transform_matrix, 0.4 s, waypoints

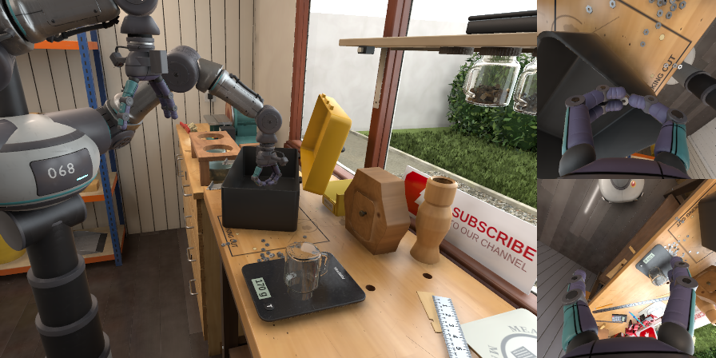R 324 22 357, 0 0 -100, 0 100 0, 83, tips 0 -50 96, 8 49 97, -8 49 97. L 367 345 135, 0 0 -100, -45 -89 0, 3, tips 0 8 84, 8 -6 84, -8 -8 85. Camera 722 -346 462, -42 83 -37, 89 46 3
right matrix: -1.000 -0.002 -0.001 0.324 -0.002 1.000 0.001 0.022 0.001 0.001 -1.000 0.357; gripper: 0.083; thumb: 0.000 -0.050 0.096; index: 0.008 0.049 0.097; middle: -0.008 0.049 0.097
left matrix: 0.895 -0.447 0.001 0.367 -0.447 -0.895 -0.002 0.345 0.001 0.001 -1.000 0.135; gripper: 0.003; thumb: 0.000 0.008 0.084; index: 0.008 -0.006 0.084; middle: -0.008 -0.008 0.085

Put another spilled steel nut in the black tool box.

right matrix: -1.000 -0.002 -0.001 0.325 -0.002 1.000 0.001 0.023 0.001 0.001 -1.000 0.357
left matrix: 0.894 -0.447 -0.002 0.338 -0.447 -0.894 -0.001 0.392 -0.001 0.001 -1.000 0.113; gripper: 0.002; thumb: 0.000 0.007 0.084; index: 0.008 -0.007 0.085; middle: -0.008 -0.006 0.085
